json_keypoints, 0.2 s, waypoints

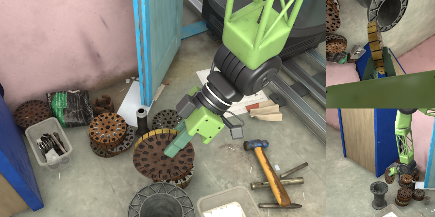R 828 -15 309, 55 -38 -75, 79 52 32, 14. Camera 1135 138 880, -56 -29 -78, -47 88 0
{"arm": {"points": [762.0, 30.1, 398.9, 813.9, -24.1, 303.7, 841.2, -6.3, 314.6]}}

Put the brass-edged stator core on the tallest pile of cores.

{"arm": {"points": [712.0, 6.7, 383.3, 777.9, -37.6, 292.8, 793.7, -28.5, 302.1]}}
